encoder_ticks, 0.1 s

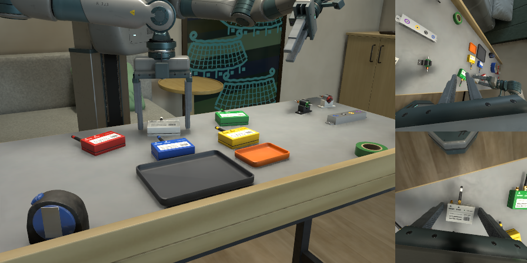R joints 94 73 -101 103 89 -82 88, 537 -501 821, 0 0 -100, 85 53 1, 106. L joints 83 -4 -58 37 102 -79 -151, 763 -179 974, -10 -75 -66, -7 -65 75, 28. Torso joints 606. Camera 992 -1202 1095, -43 84 -34, 89 46 0
3117,2878,900,3224,3063,1111,3054,106,2994,2004,1392,2464,3208,1152,329,28,606

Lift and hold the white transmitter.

3110,2878,899,3223,3059,1119,3053,106,2994,2005,1392,2464,3208,1152,329,28,606
